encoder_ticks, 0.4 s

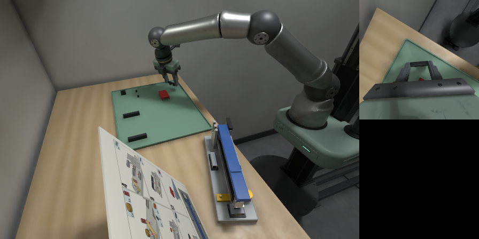R joints 10 48 -36 64 10 80 -73, 554 -340 45, -25 -17 -95, -56 83 0, 47. Torso joints 350. Camera 801 447 469, -26 -74 -62, -94 35 -2
2156,2594,1635,2774,2159,2963,1214,47,350

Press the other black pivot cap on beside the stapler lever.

2019,2627,1560,2845,1962,2861,1113,39,350
